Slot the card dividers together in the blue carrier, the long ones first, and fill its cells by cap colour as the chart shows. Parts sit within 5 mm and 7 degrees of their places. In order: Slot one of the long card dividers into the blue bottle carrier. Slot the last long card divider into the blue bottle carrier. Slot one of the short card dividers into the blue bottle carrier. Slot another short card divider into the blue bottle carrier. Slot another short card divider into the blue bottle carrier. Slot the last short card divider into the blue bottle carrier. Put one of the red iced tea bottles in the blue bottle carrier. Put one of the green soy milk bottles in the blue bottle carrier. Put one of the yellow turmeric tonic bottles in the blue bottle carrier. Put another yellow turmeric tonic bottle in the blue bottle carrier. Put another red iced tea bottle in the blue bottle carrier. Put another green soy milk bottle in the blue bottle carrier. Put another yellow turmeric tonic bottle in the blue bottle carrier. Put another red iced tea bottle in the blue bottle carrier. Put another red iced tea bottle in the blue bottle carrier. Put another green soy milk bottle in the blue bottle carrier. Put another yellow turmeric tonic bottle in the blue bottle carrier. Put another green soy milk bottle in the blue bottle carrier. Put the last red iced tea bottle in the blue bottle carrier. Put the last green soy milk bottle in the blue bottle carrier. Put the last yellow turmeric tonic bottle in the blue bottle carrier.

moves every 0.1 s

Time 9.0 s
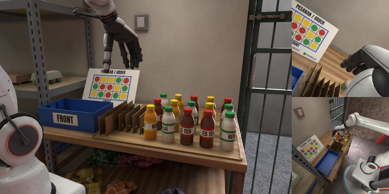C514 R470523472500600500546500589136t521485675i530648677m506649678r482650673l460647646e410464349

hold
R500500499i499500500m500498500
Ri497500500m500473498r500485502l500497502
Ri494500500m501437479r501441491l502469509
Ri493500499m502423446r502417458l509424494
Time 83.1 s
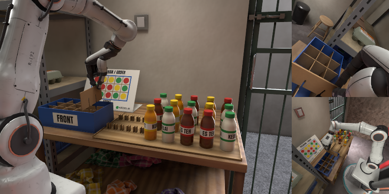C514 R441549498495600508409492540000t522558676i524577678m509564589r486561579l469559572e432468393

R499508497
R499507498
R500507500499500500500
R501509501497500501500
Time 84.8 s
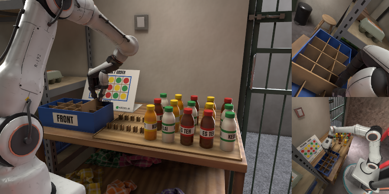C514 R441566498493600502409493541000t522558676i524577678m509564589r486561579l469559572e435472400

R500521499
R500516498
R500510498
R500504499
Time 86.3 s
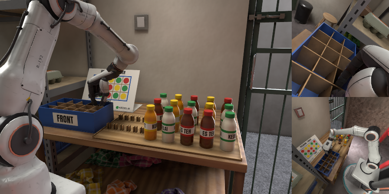C514 R441573498493600502409493541000t522552676i523582678m509564590r486560580l468559573e436473402

R502483498t499483500i498516500m500499507r500497508l500499506
R511474494500503500500t499482500i498518500m500498511r500498505l501497509
R523469489500506499500r500496506
R535474484500510499500t500493500m499500503r500497505l501500504
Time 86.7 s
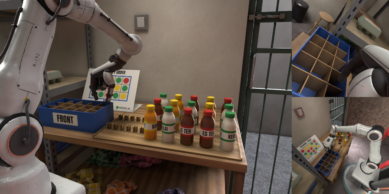C514 R448562496494600503412493546028t521533676i521601678m509562602r486556588l469556582e435471397

R542483481499512499500m499500503l501500503
R547488479499513499500r500500503
R546488479499513499500m500500503r500501502
R547488479499513498500m500500502r500501502
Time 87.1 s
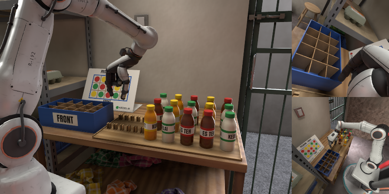C514 R465557488495600503421494561030t521531676i521603678m509562604r486556592l469556584e437468390

R546488479499513498500r500501502
R546488479498513498500
R546488479498513498500r500501501
R547491479498513498500
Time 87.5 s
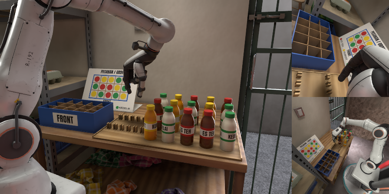C514 R488552478498600502436497577030t521531676i521603678m509562605r486557594l470556584e440468385

R546493480499513498500
R546496480499513498500
R542499481498512498500
R532501486498509498500
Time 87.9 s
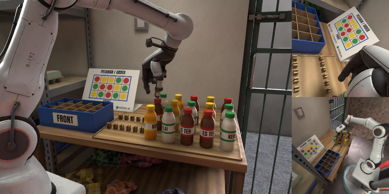C514 R505550470499600501450499587030t521531676i521603678m509562605r486557594l470556584e444469383

R520501491499506498500
R509500496
hold
hold
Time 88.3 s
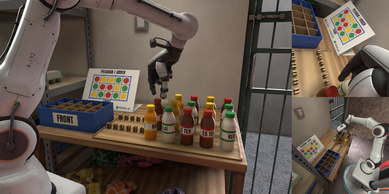C514 R511551468500600500455500589030t521531676i521603678m509562605r486557594l470556584e446469383

hold
hold
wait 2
R498499499
hold
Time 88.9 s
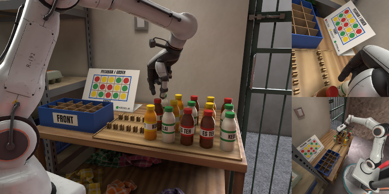C514 R511551468501600500455500589030t521531676i521603678m509562605r486557594l470556584e446469383

hold
hold
R500507500t500504500i500496500
R500514500
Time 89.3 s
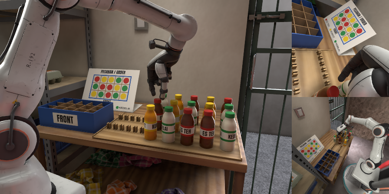C514 R511552468501600500455500589029t521532676i521602678m509562605r486557594l470556584e446469383

R499516500t500504500i500496500
R499514499t500503500i500495500
R499508499t500503500
R500502499t500503500i500495500
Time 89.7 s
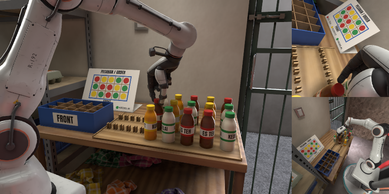C514 R511558468500600500455500589021t522537676i522596678m509562605r486557594l470556584e447470384

Rt500503500i500495500
Rt500504500i500495500
Ri500495500
Rt500504500i500495500
Rt499504500i499500500
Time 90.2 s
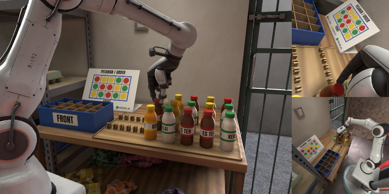C514 R511558468501600500455500589015t522540676i522592678m509562605r486557594l470556584e447470384

R499500499t500503499i500495498
Rt501511497i502487496m500500497r500501497l501500498
Rt502519494i503479493m500499495r500500496l501501496
R499498499t502521494i503478493r500500496
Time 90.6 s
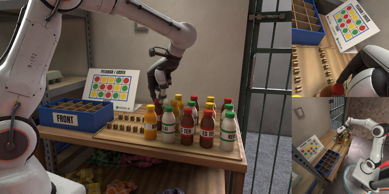C514 R511558468501600500455500589012t522542676i522589678m509562602r486557591l470556581e447470384

R499491500m500500495r500500496l501501496
R497480500m500500495r500500496l501501497
R491466503t502521494r500501496l500501497
R483456506m500500496r500501496l500501497
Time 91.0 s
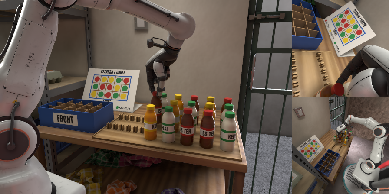C514 R508548469501600500455500589012t522542676i522589677m509562597r486558586l470558577e445469383

R470461511m500500496r500501496l500501497
R458473516
R451483519m500500496r499501496l500501497
R448487520
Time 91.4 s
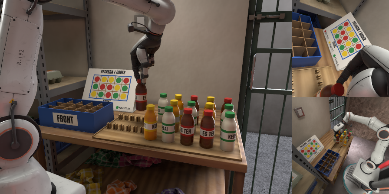C514 R493538475501600500455501589012t522542676i522589677m509562592r486558582l469559574e435465379

R448490519m500501497r499502498
R450491519
R450490520m500502499r500502499
R449490520
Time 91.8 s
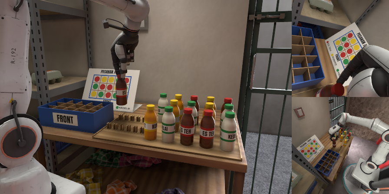C514 R468534486501600499455501589013t522542676i522589677m509563589r486560580l469559573e427464376

R449490519
R450491519
R450490519
R450490519
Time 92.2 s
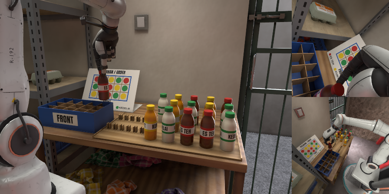C514 R446530495501600499455502589013t522542676i522589677m509564589r486561580l469559573e422463374

R449491520
R450493520
R450497520
R450501520
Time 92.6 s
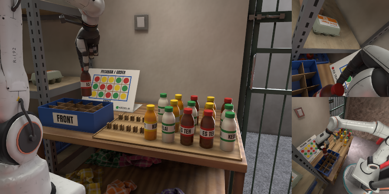C514 R426528503502600499455501589013t522542676i522589677m509564589r486561580l469559573e420463375

R449504520
R449506520
R452507520
R455507518
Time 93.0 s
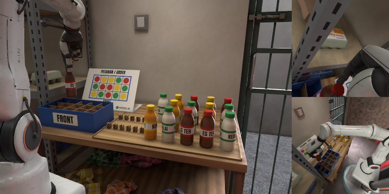C514 R401532513502600499455502589013t522542676i522589677m509564589r486561580l469559573e418464382

R466506513
R479504508
R492501504
R499500501
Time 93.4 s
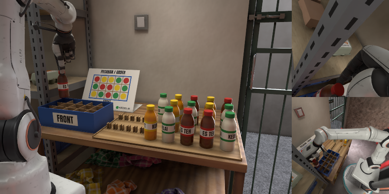C514 R393534517501600500455501589013t522542676i522589677m509564589r486561580l469559573e417465386

hold
hold
hold
hold
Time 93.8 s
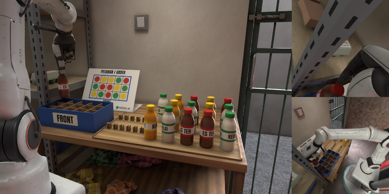C514 R393534517501600500455500589013t522542676i522589677m509564589r486561580l469559573e417465386

Rt501521494
R502498498
hold
hold
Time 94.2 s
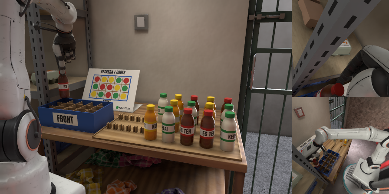C514 R393534517501600500455500589013t522542676i522589677m509564589r486561580l469559573e417465386

hold
R500504499
R499511499
R499519499500500499500
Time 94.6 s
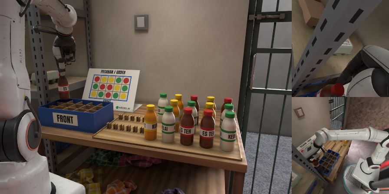C514 R393537517501600500455500589013t522542676i522589677m509564589r486561580l469559573e417465386

R500525499
R501529499
R501532499
R501531499
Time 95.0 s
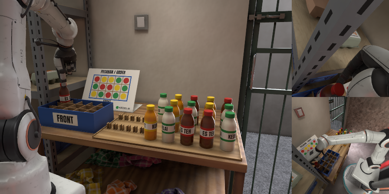C514 R393551517502600500455501589013t522542676i522589677m509564589r486561580l469559573e416466388

R501527498
R501519498
R500510499
R500503499
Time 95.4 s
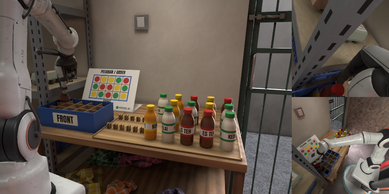C514 R393559517502600500455501589013t521542676i522589677m509564589r486561580l469559573e416466390

hold
hold
Rt501516496i503485496
Rt500506499i501495499
R501498499t500499500i500501500
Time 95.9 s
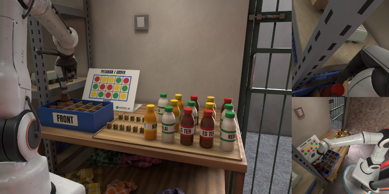C514 R393559517502600500455501589013t521542676i522590678m509564589r486561580l469559573e416466390

R501496499t500498500
R501490498t500498500i499501500
R504484498t500498500i500502500
R520483495t500495500i500506500m500499502r500499502l500499502
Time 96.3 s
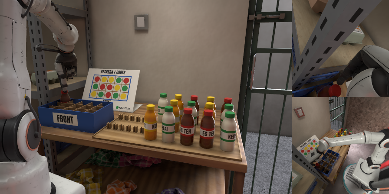C514 R394555517502600500455500589017t521539676i521592678m509564589r486561580l469559573e417466389

R537487492t500492500i500510500m500501505r500498506l500500504
R548492490t500493500m500500507r500498505l501497507
R551497489m500500508r500498509l500498504
R552499489m500499508l501497505
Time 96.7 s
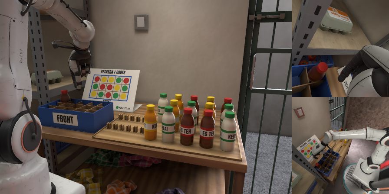C514 R412552513501600501455500589029t521532676i521601678m509564597r486558587l469557579e420465385

R552499489m500499504r500499506l501499505
R553499489499501500500m499500503l501499504
R552499489m499500503r500500502l501500503
R552499489
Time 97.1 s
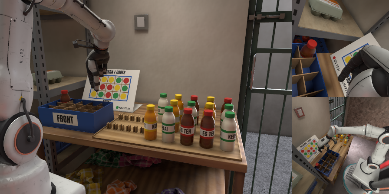C514 R435551509501600500456500590030t521531676i522602678m509563602r486557593l470555584e424465384

R552499489m500500502l500500501
R552499489m500499502
R552499489
R552498490
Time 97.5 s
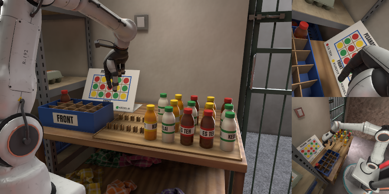C514 R461551503501600500456500590029t521531676i522602678m509562605r486557593l470555585e429466386

R551499490
R551499489
R551499489
R551499489500500500500
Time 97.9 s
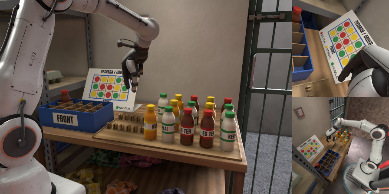C514 R483551499500600500456500590029t521531676i522602678m509562605r486557593l470555585e438469390

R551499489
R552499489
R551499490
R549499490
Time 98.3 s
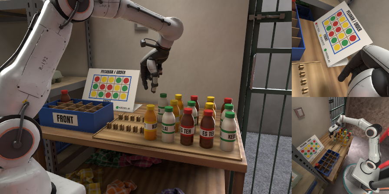C514 R506551494500600500455500590029t521531676i522602678m509562605r486557593l470555585e449474395

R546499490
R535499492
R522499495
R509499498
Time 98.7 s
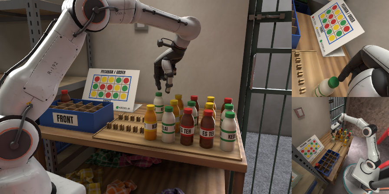C514 R519551491500600500456500590029t521531676i522602678m509562605r486557593l470555585e459480398

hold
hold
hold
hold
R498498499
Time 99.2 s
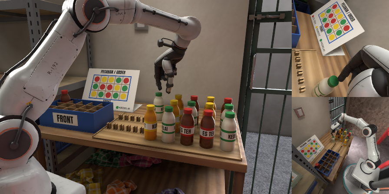C514 R519551491500600500456500590029t521531676i522602678m509562605r486557593l470555585e459480398

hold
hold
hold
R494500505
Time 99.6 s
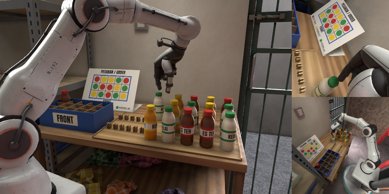C514 R519550491501600500456500590029t521531676i522602678m509562605r486557593l470555585e458480398

R489499511
R487499514
R489499512
R493499507500500500500
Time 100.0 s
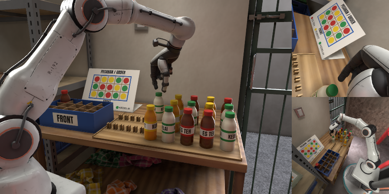C514 R515551497501600500456501590029t521531676i522602678m509562605r486557593l470555585e457480400

hold
hold
hold
R499506499t500505500i499495500
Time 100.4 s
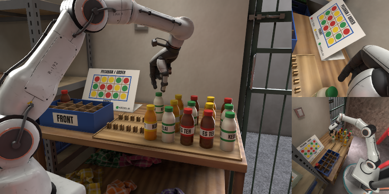C514 R514551498501600500456500590029t521531676i522602678m509562605r486557593l470555585e457480400

R499514499
R499517499i500495500
R499514499t500504500i500494500
R500508499i500494500
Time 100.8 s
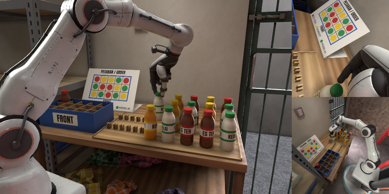C514 R514558497500600500455501590020t521537676i521596678m509561605r486557593l470555585e457481401

Rt500504500i500494500
Rt500504500i500494500
R499499499t500504500i500494500
R499499499t500504500i500494500
